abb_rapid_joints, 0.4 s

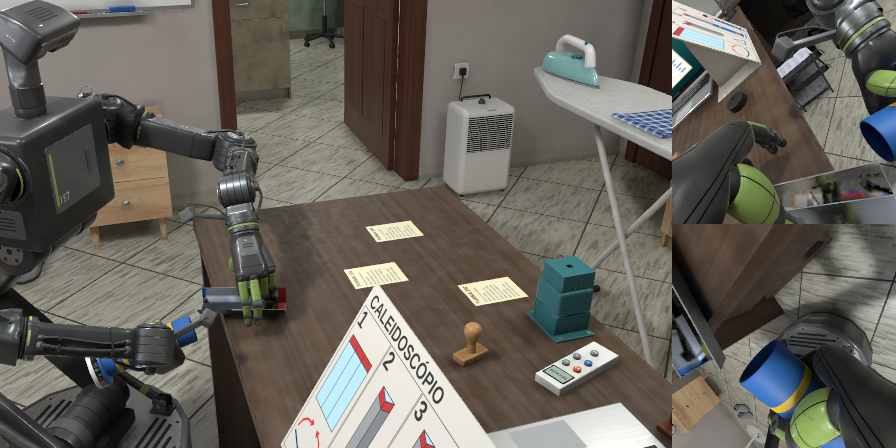R joints 60 59 -82 92 129 -74 59, 352 -165 -10, -64 77 -3, 24 16 -96, 14, tips 16 32 122, 21 62 123, 4 61 122, -12 59 119, -28 72 108. L joints 76 11 -79 84 65 -61 16, 510 -103 37, 1 1 -100, -55 84 1, 92, tips 15 7 124, 24 -100 125, 6 -100 126, -10 -41 66, -21 -39 59. Torso joints 287. Base. Camera 991 -1218 796, -23 87 -44, 97 26 0
T_ROB_R: MoveAbsJ [59.6,58.8,-81.6,91.8,128.9,-74.2,59.3], vmax, fine, tool0;
T_ROB_R: g_MoveTo 14.2;
T_ROB_R: Set_thumb [15.9,32.3,122.0];
T_ROB_R: Set_index [20.8,61.8,123.1];
T_ROB_R: Set_middle [3.8,61.2,122.3];
T_ROB_R: Set_ring [-12.3,59.0,119.1];
T_ROB_R: Set_little [-27.8,72.0,108.5];
T_ROB_L: MoveAbsJ [76.3,10.9,-78.6,83.7,65.4,-61.5,15.7], vmax, fine, tool0;
T_ROB_L: g_MoveTo 91.8;
T_ROB_L: Set_thumb [14.9,6.7,124.5];
T_ROB_L: Set_index [23.9,-100.3,125.3];
T_ROB_L: Set_middle [6.5,-100.0,125.7];
T_ROB_L: Set_ring [-9.5,-40.6,66.3];
T_ROB_L: Set_little [-21.1,-39.1,59.3];
Set_torso [286.8];
Set_base [0.0,0.0,0.0];

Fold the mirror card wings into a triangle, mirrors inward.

T_ROB_R: MoveAbsJ [59.7,58.8,-81.7,91.9,128.7,-74.3,59.6], vmax, fine, tool0;
T_ROB_R: g_MoveTo 0.0;
T_ROB_R: Set_thumb [19.9,52.3,115.9];
T_ROB_R: Set_index [20.2,50.8,120.2];
T_ROB_R: Set_ring [-12.2,57.8,119.0];
T_ROB_R: Set_little [-27.7,70.1,108.5];
T_ROB_L: MoveAbsJ [77.8,11.8,-76.9,84.5,68.6,-62.8,12.3], vmax, fine, tool0;
T_ROB_L: g_MoveTo 91.7;
T_ROB_L: Set_thumb [15.0,6.6,124.5];
T_ROB_L: Set_index [23.3,-99.7,125.1];
T_ROB_L: Set_middle [6.4,-99.4,124.8];
T_ROB_L: Set_ring [-9.6,-40.6,66.5];
T_ROB_L: Set_little [-20.6,-39.2,58.5];
Set_base [0.1,-0.2,0.0];
